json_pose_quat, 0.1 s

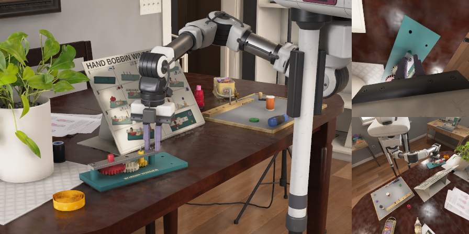R 302 509 70, 3 2 -100, -56 -83 -3, 18. Base. Camera -1139 999 583, 90 -35 -27, -37 -93 -1
{"arm": {"position": [0.302, 0.509, 0.070], "rotation": [0.014, -0.956, 0.293, -0.009], "gripper": 0.018}, "base": [0.000, 0.000, 0.000]}

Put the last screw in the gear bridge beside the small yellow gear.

{"arm": {"position": [0.302, 0.509, 0.068], "rotation": [0.014, -0.956, 0.292, -0.010]}}
